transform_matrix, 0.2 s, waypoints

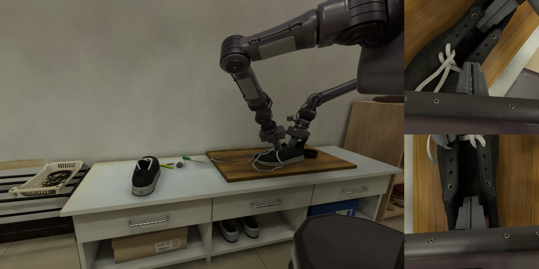R 490 7 483, -5 44 -90, 100 10 0, 0. L 455 99 511, 11 -58 -81, -73 -60 33, 2. Base. Camera -331 704 808, 94 -25 -25, -25 -97 2
right matrix: -0.088 0.995 -0.046 0.490 0.895 0.099 0.435 0.007 0.438 -0.003 -0.899 0.483; gripper: 0.000
left matrix: 0.674 -0.730 0.112 0.455 -0.551 -0.598 -0.581 0.099 0.492 0.330 -0.806 0.511; gripper: 0.002
base: 0.000 0.000 0.000

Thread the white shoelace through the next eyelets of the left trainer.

right matrix: -0.088 0.995 -0.046 0.490 0.895 0.099 0.435 0.007 0.437 -0.003 -0.899 0.483; gripper: 0.005
left matrix: 0.732 -0.679 0.055 0.454 -0.500 -0.591 -0.633 0.100 0.463 0.436 -0.772 0.511; gripper: 0.003
